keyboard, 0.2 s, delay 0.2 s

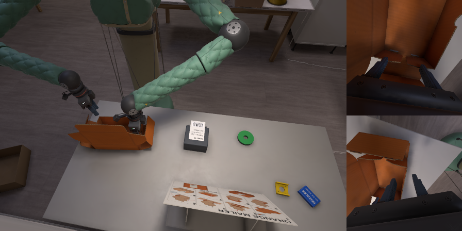R -428 824 608, 25 96 -11, -31 19 93, 42. L -197 872 516, 0 100 0, 4 0 100, 85. Base. Camera 959, -2 82 57, 100 3 0

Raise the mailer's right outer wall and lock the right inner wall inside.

R> a23 f1 s9 k4 q6 l2 L> a1
